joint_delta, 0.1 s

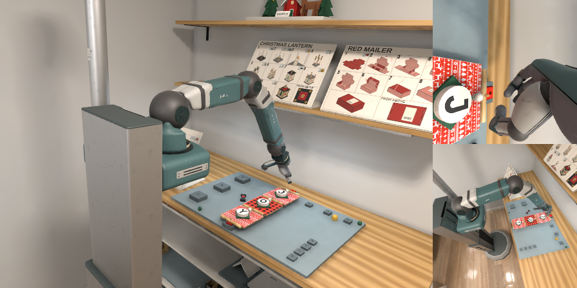R joints -1 75 71 -8 -49, 757 -6 971, 24 -45 -86, 78 61 -10, 10, tips 18 29 106, 17 65 108, 6 44 71. Torso joints 905. Base. Camera -484 -718 1582, 68 66 -30, 71 -70 5

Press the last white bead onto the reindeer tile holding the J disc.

R501501499501500499t501500499i500500500m500500502 B500500500
